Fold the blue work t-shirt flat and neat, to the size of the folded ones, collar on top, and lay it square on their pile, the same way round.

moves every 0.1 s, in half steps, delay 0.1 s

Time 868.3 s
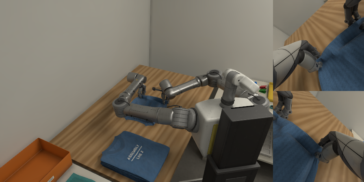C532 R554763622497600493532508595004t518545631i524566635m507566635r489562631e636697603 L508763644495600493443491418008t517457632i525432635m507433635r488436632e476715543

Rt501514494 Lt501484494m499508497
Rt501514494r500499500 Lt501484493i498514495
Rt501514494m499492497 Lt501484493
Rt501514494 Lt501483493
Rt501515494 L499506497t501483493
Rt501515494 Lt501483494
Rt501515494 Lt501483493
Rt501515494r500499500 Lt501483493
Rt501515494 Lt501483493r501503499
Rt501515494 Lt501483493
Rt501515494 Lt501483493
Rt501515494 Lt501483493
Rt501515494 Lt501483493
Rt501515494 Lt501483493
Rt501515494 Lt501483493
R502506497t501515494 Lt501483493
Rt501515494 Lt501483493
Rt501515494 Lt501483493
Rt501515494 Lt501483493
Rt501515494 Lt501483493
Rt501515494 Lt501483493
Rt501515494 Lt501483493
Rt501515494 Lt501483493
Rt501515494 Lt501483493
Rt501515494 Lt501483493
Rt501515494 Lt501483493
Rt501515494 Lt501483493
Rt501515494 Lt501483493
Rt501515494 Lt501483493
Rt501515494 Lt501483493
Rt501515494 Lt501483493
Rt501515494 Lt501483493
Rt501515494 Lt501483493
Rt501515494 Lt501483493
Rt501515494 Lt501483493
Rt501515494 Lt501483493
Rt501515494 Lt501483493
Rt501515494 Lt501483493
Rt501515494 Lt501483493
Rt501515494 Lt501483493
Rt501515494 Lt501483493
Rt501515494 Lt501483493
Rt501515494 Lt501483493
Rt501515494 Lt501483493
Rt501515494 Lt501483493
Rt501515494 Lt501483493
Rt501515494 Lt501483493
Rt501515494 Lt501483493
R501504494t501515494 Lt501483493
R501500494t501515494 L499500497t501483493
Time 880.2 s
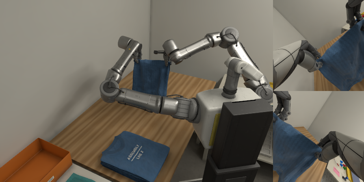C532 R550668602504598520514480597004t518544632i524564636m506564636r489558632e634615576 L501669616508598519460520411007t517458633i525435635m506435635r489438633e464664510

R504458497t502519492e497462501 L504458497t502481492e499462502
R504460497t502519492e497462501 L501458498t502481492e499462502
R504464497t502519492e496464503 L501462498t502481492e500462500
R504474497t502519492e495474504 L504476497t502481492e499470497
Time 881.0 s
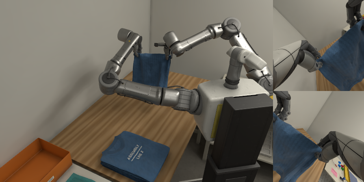C532 R550658602504598520514480597004t518544632i524564636m506564636r489558632e634602577 L501658616508598519460520411007t517458633i525435635m506435635r489438633e464650509

Rt502519492 Lt502481492
Rt502519492 Lt502481492
Rt502519492 Lt502481492
Rt502519492 Lt502481492
Rt502519492 Lt502481492
Rt502519492 Lt502481492 B498499504
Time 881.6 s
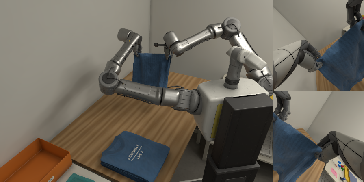C532 R550657602504598520514480597004t518544632i524564636m506564636r489558632e634602577 L502658616508598519460520411007t517458633i525435635m506435635r489438633e464650509

Rt502519492 Lt502481492 B493498512
R503496495t502519492 Lt502481492 B487496523
Rt502519492 Lt502481492 B480494534
Rt502519492 Lt502481492 B474492544
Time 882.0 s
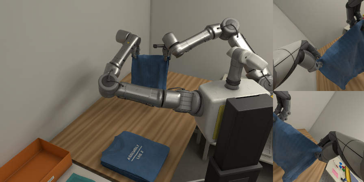C532 R546658596503598520509480598004t518544632i524564636m506564636r489558632e632602575 L497658607507598519464520409007t517458633i525435635m506435635r489438633e464650500

Rt502519492 Lt502481492 B469490552
Rt502519492 Lt502481492 B465487561
Rt502518492 Lt502481492 B462486568
Rt502518492 Lt502481492 B459485573
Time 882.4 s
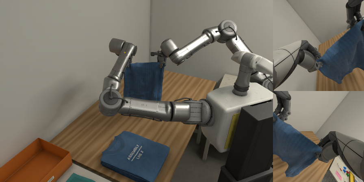C532 R535657568499598520493480598004t518544632i524564636m506564636r489558632e624602563 L485658571504598520480520404007t517458633i525435635m506435635r489438632e470650464

Rt502519492 Lt502481492 B457484576
Rt502518492 Lt502481492 B456484578
Rt502518492 Lt502481492 B455484579
Rt502518492 Lt502481492 B455484578
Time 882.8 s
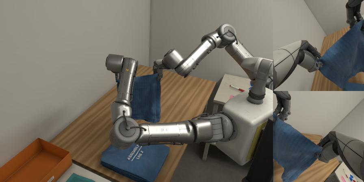C532 R528657529495598520471480593004t518544632i524564636m506564636r489558632e616602546 L478658521499598521503521402007t517458633i525435635m506435635r489438632e488650414

Rt502518492 Lt502481492 B457484575
Rt501518492 Lt502481492 B461485570
Rt501518492 Lt502481492 B464487564
Rt501518492 Lt502481492 B467489557
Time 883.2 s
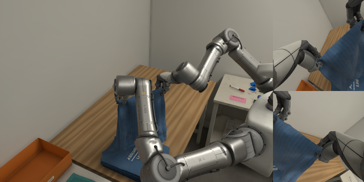C532 R531657491490598518451480585004t518544632i524564636m506564636r489558632e612602527 L484658472495598520524521405007t517458633i525436635m506435635r489438632e518650370

Rt501518492 Lt502481492 B472491549
Rt501518493 Lt502481492 B478493539
Rt502518493 Lt502480492 B484495529
Rt502518492 Lt502480492 B489496518
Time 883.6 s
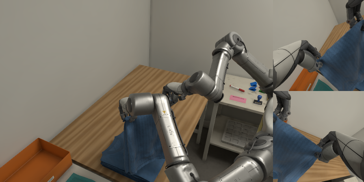C532 R536657468488598517439479577004t518544633i524564636m506564636r489558632e612602513 L492658443492598519537521409007t517459633i525436635m506435635r489438632e542650344

Rt502519492m500491496 Lt502480492r500503499 B496498508
Rt502519492 Lt502480492m500508497
Rt502519492 Lt502480492
Rt502519492 Lt502480492i498513496
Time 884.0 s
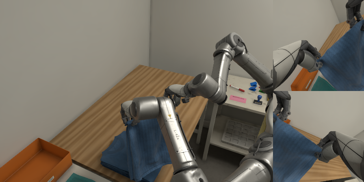C532 R537658466488598516438480576004t518544633i524564636m506564636r489558632e612602511 L494658439492598519539520410007t517459633i525436635m507436635r489439632e548650339

Rt502519492 Lt502480492
Rt502519492 Lt502480492
Rt502519492 Lt502479492i498513495r500503499
Rt502519492 Lt502479492m499508497
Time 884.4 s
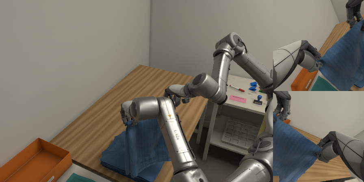C532 R537657465487598516438480575004t518544633i524564636m506564636r489558632e612602511 L494658439492598519539521410007t517459633i525436635m507436635r489439632e548650339

Rt502519492 Lt502479492
Rt502519492 Lt502479491
Rt502519492 Lt502478491i498513495
Rt502519492 Lt502478491
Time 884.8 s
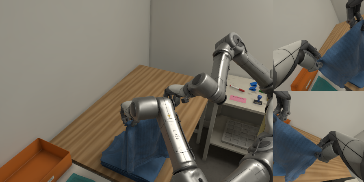C532 R537657465488598516438480576004t518544633i524564636m506564636r489558632e612602511 L494658439492598519539520410007t517459633i525436635m506436636r489439632e548650339

Rt502519492 Lt502478491
Rt502519492 Lt502479491
Rt502519492 Lt502479491
Rt502519492 Lt502479491
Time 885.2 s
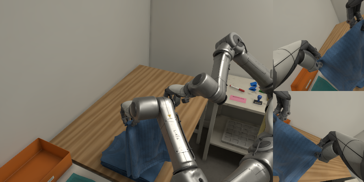C532 R537657465488598516438480576004t518544633i524564636m506564636r489558632e612602511 L494658439492598519539520410007t517459633i524436635m506436636r489439632e548650339

Rt502519492 Lt502479491
Rt502519492 Lt502479491
Rt502519492 Lt502479491
Rt502519492 Lt502479491
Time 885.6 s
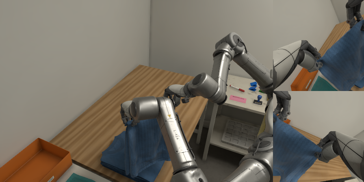C532 R537657465488598516438480576004t518544633i524564636m506564636r489558632e612602511 L494658439492598519539520410007t517459633i524436635m506436636r489439632e548650339

Rt502519492 Lt502479491
Rt502519492 Lt502479492
Rt502519492 Lt502479492
Rt502519492 Lt502479491
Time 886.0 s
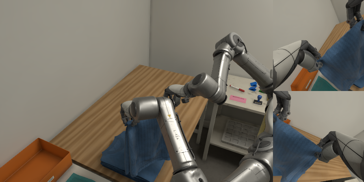C532 R537657465488598516438480576004t518544633i524564636m506564636r489558632e612602511 L494658439492598519539520410007t517459633i524436635m506436635r489439632e548650339

Rt502519492 Lt502478491
Rt502519492 Lt502478491
Rt502519492 Lt502478491
Rt502519492 Lt502479491
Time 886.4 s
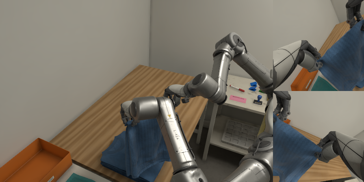C532 R537657465488598516438480576004t518544633i524564636m506564636r489558632e612602511 L494658439492598519539520410007t517459633i524436635m506436636r489439632e548650339

Rt502519492 Lt502479491
Rt502519492 Lt502478491
Rt502519492 Lt502479491
Rt502519492 Lt502479491
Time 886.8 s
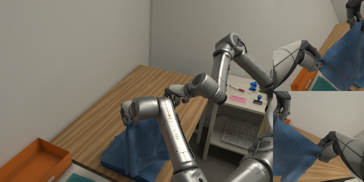C532 R537657465488598516438480576004t518544633i524564636m506564636r489558632e612602511 L494658439492598519539520410007t517459633i524436635m506436636r489439632e548650339

Rt502519492 Lt502479491
Rt502519492 Lt502479491
Rt502519492 Lt502479491
Rt502519492 Lt502479491
R503498504t502519492 L503498502t502479491
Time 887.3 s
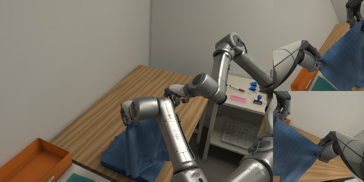C532 R537657465488598516438480576004t518544633i524564636m506564636r489558632e612602511 L494658439492598519539520410007t517459633i524436635m506436635r489439632e548650339

R496498511502498501500t502519492 L498498508502498501500t502479491
R489498519503496504500t502519492 L492496514503496502500t502479492
R485498526503494504500t502519492 L490496517503494502500t502479492
R483498530503494504500t502519492 L489498519503492502500t502479491
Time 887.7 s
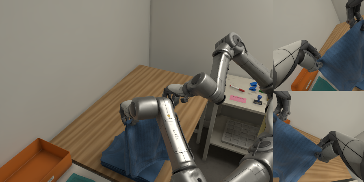C532 R535657467486598517437478574004t518544633i524564636m506564636r489558632e612603512 L492658440491598520540522411007t517459633i524436635m506436636r489439632e547651340

R482498529503492504500t502519492 L489498519505492503500t502478491
R482498529504492505500t502519492 L487498520505494503500t502478491
R478498531504492505500t502519492 L485498519505494503500t502479491
R476498535504492505500t502519492 L483498522504492505500t502479491
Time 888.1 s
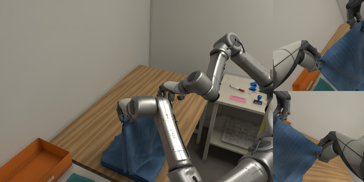C532 R530657474483597519433475570004t518544633i524564636m506564636r489558632e612604517 L489658445489597522544525414007t517459633i524436635m506436636r489439632e545653343

R475498536503492506500t502519492 L482498524504490505500t502479491
R472498537503492506500t502519492e500510521 L481496526507490504500t502479491
R470498541503492506500t502519492 L481496526507490504500t502479491
R469498540505490507500t502519492 L479498525506490506500t502479491
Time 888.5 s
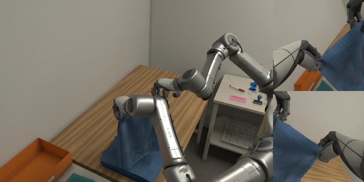C532 R523658482479596520430471566004t518544633i524564636m506564636r489558632e612606522 L484658450485596525549530418007t517459633i524436635m506436636r489439632e541655347

R466500540505490507500t502519492 L477500528506490506500t502479491
R465500542505490507500t502519492 L474498529506490506500t502479491
R464500544505490507500t502519492 L474498529506490506500t502479492
R462498543505490507500t502519492e497518521 L473498531506490506500t502479492
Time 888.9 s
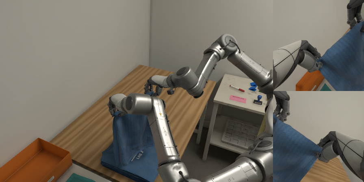C532 R515658490473594522427465559004t518544633i524564636m506564636r489558632e612610528 L478658456480594528554535423007t517459633i524436635m506436636r489439632e538659352

R459498544504488509500t502519492e495518520 L473498531508490507500t502479491
R457498544504488509500t502518492 L472498530508488507500t502479491
R456500546504488509500t502518492 L471498532508488507500t502479491
R452500549504488509500t502518492 L467498534508488507500t502479491
